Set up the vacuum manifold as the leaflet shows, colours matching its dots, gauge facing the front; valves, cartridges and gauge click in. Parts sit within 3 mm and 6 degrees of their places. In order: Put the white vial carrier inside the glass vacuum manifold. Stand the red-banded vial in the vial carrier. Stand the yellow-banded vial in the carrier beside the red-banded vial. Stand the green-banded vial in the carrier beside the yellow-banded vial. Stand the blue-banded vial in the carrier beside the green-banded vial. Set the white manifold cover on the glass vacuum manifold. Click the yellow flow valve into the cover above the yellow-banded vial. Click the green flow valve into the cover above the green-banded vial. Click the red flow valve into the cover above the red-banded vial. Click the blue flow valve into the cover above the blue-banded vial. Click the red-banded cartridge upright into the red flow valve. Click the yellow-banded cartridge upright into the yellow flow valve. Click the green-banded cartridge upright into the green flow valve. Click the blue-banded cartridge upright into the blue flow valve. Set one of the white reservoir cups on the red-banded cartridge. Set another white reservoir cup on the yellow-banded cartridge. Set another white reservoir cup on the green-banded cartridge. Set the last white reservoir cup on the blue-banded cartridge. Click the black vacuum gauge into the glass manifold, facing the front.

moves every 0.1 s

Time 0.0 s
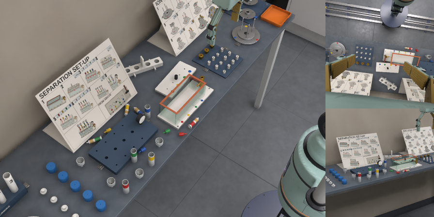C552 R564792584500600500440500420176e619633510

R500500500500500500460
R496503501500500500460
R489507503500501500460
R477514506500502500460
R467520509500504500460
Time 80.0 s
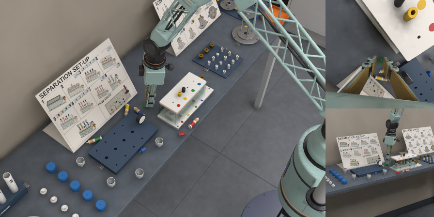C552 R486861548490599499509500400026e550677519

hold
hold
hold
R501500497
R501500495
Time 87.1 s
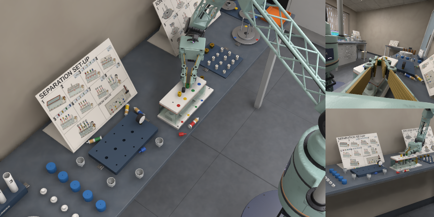C552 R529841558487506401401500513014e573735591

R500511500
R500508500
R500504499
R499502499
R499500500
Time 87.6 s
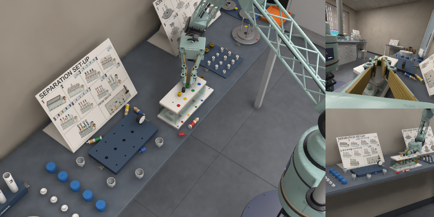C552 R529841558487508401401500513014e573734590

hold
R500500500
hold
hold
R500500500501500500510
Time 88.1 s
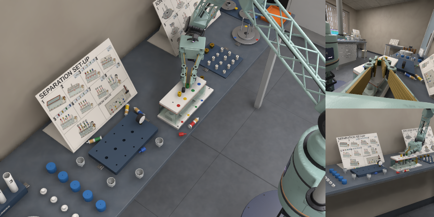C552 R529841558487508401401500513014e573733590

hold
hold
hold
R500497503
R501491508
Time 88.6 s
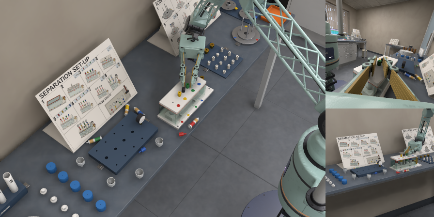C552 R529840559487509401401500513025e573733590

R502484514502501498500
R502479518504503496500
R501478513506505494500
R499481501507506493500
R496485486510508491500
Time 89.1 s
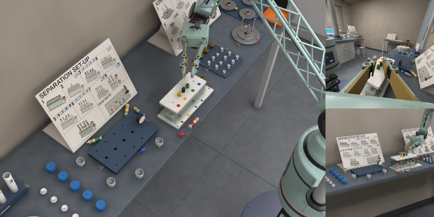C552 R529831563481519404402508521025e580720588

R494489475513510488500
R493492469516512485500
R493496469517513484500
R494498470518513484500
R494499471518513483500
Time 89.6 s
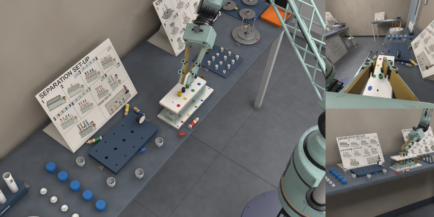C552 R525828548470549418414524546025e584688570

R494499471519514482500
R494499471519514482500
R494499470520514481500
R493500470520514481500
R493500470520514482500
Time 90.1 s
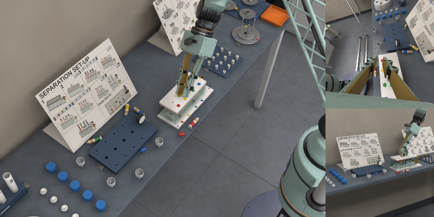C552 R522828532473580447439529574025e586660538

R494500473518513483500
R495501476516512485500
R496501478514510486500
R496502478512510487500
R495503479511509489500
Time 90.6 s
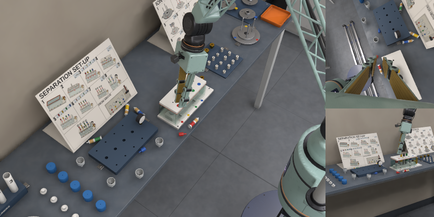C552 R520829520487596474463520591025e583648511

R496504479511508489500
R496505480511508490500
R496507480510509490500
R496509480510509490500
R497516483510508490500
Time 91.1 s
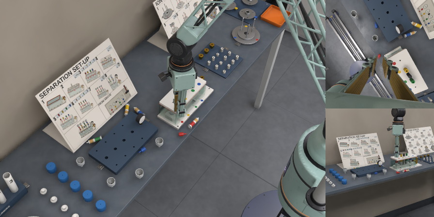C552 R517833510503600493479508598025e575648494

R498524487510508490500
R500531494507506493500
R501534498504504496500
R503534500
R502534500501501500500
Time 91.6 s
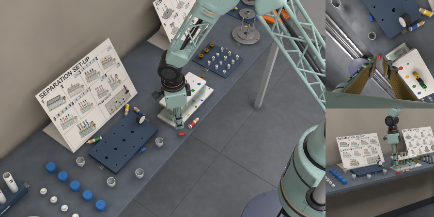C552 R517847507512599501487500599025e558658491

R503532500
R502529501
R501523501
R501516500
R501507500
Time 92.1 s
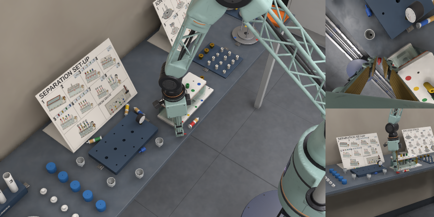C552 R518861507512599501488500599024e549667494

hold
R500500500
hold
R500501500500500500496
hold
R500500500
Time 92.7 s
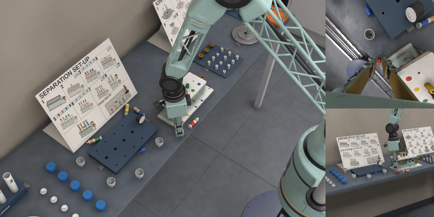C552 R518862507512599502488500599021e549667494

hold
R500500500
R500506500
R501512500500499501500
R501514500
R501511500
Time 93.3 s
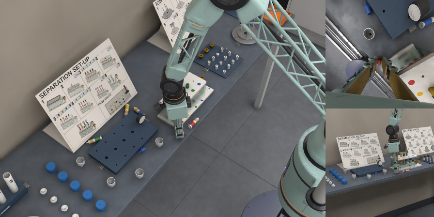C552 R519865507511599502487500599020e546670495

R500506500
hold
hold
hold
R500500500500500500480
R500500500
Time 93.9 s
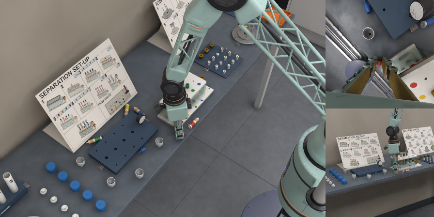C552 R519867507511599502487500599020e545671495

hold
hold
hold
hold
R500499500
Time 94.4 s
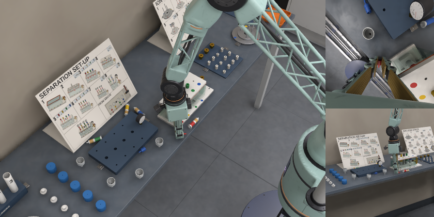C552 R519867507511599502487500599014e545671495

R500492500
R500483500
R500473500
R500467500500501499500
R500465500
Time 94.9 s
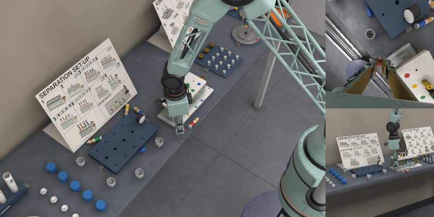C552 R519857507510599502487499599014e552663493

R500465500
R500468500500499499500
R500471500499498499500
R500480500499491496500
R500487500499483493500
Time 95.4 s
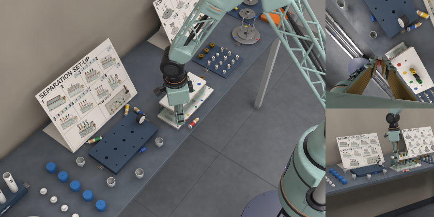C552 R519841507512599502482500598014e563654489

R499492500499475490500
R500492501498470488500
R500492502498468487500
R499493502497469487500
R499494503497469486500
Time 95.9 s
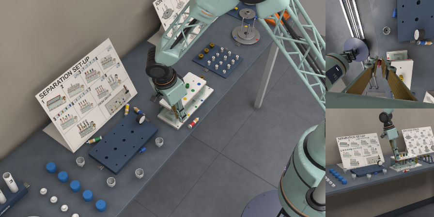C552 R519837508528596508438512577014e558657485

R499495504496468486500
R499495505496468486500
R499495505496469485500
R498497505496470485500
R498498505496470484500
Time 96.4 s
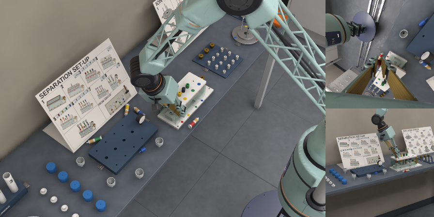C552 R518834510544588520412537531014e549664481

R499498506495470483500
R498499506495470483500
R498499506495471482500
R498499506495471482500
R498499506495471481500
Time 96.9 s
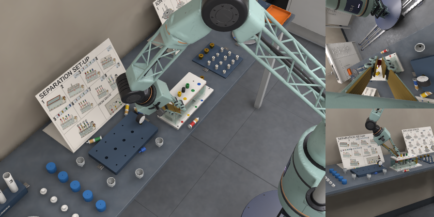C552 R517833513553577535422561485014e539672474

R497499506494472481500
R497499506495472480500
R498500506495473479500
R498500506495473479500
R498500506495474478500
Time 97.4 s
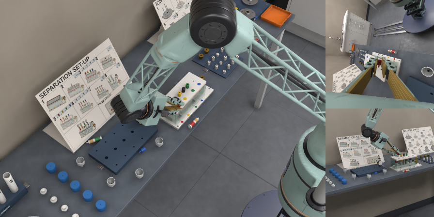C552 R516833517555561556470578444014e532680466

R498499506496475477500
R497500506496475477500
R497500506497476476500
R498500506497476475500
R498501507498477474500
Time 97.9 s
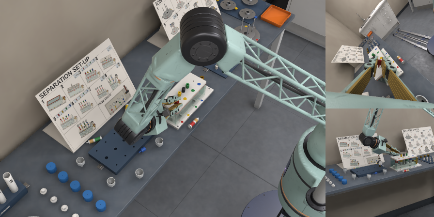C552 R515832520549545575530572437014e525689458

R497501507498477474500
R497501507499478474500
R497501507500479473500
R497502507500479473500
R497504507501480472500
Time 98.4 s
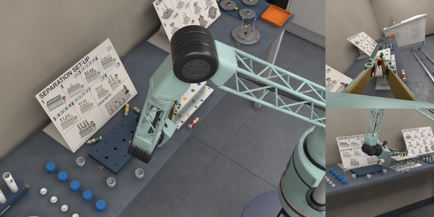C552 R513833524534527590580542458014e520698450

R497504506502482474500
R497506506503484476500
R498505506503487480500
R498505505503490484500
R498504503502493489500
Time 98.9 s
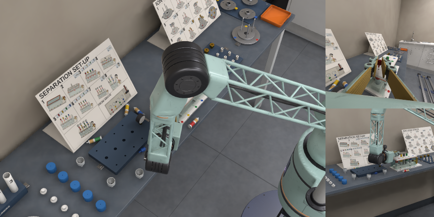C552 R512835527517514597598509481014e514708446

R499503502501495493500
R500502501501498496500
hold
hold
hold
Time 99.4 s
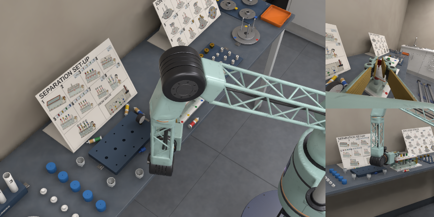C552 R511836528513510599599500487014e513710446

hold
R500501501499500500500
R500503501
R500505501
R500506500
